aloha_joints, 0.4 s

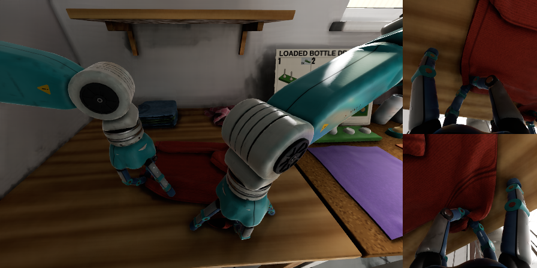R joints 64 33 -97 120 -124 74 108, 261 -105 771, -1 1 -100, -100 3 1, 0, tips 0 -9 120, 83 0 119, 0 3 117, -83 0 119. L joints 70 30 -89 98 -110 72 45, 382 79 795, 0 0 -100, 76 -66 0, 0, tips 0 7 121, 75 0 122, 0 -6 120, -83 0 119. Torso joints 470. Base. Head -11 37. Camera 161 -17 1077, 78 -16 -60, -20 -98 0
[1.222, 0.520, -1.552, 1.718, -1.915, 1.261, 0.785, 0.00, 0.000, 0.007, 0.121, 0.075, 0.000, 0.122, 0.000, -0.006, 0.120, -0.083, 0.000, 0.119, 1.109, 0.579, -1.685, 2.089, -2.163, 1.295, 1.878, 0.00, 0.000, -0.009, 0.120, 0.083, 0.000, 0.119, 0.000, 0.003, 0.117, -0.083, 0.000, 0.119, 0.470, 0.000, 0.000, 0.000, -0.200, 0.649]

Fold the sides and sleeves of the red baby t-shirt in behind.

[1.222, 0.519, -1.552, 1.717, -1.915, 1.261, 0.784, 0.00, 0.000, 0.003, 0.119, 0.075, 0.000, 0.122, 0.000, 0.002, 0.116, -0.085, 0.000, 0.118, 1.110, 0.580, -1.683, 2.079, -2.159, 1.290, 1.869, 0.00, 0.000, 0.007, 0.112, 0.076, 0.000, 0.122, 0.000, -0.014, 0.107, -0.078, 0.000, 0.121, 0.470, 0.000, 0.000, 0.000, -0.200, 0.649]
